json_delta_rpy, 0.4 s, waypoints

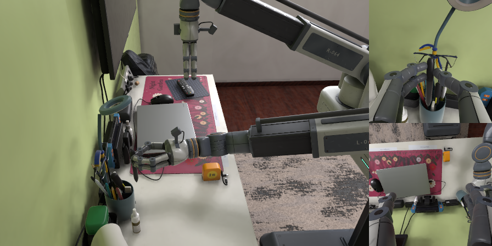R 647 -176 392, 0 0 -100, 0 100 0, 126, tips 0 -75 146, 12 74 147, -12 74 147. L 808 72 222, 98 21 0, 21 -98 -1, 10, tips 0 13 144, 12 -14 146, -12 -14 146. Camera 705 791 820, -4 -83 -56, -100 4 0

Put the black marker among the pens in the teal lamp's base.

{"right": {"rotation": {"roll": 0.0, "pitch": -0.1, "yaw": 0.0}}, "left": {"position": {"x": 31.5, "y": 10.5, "z": -20.2}, "rotation": {"roll": -0.9, "pitch": 0.1, "yaw": 0.0}, "grip": 0.00, "thumb": {"thumb_x": 0.0, "thumb_y": -6.7, "thumb_z": -2.9}, "index": {"index_x": 0.0, "index_y": 5.2, "index_z": -1.6}, "middle": {"middle_x": 0.0, "middle_y": 5.9, "middle_z": -2.1}}}
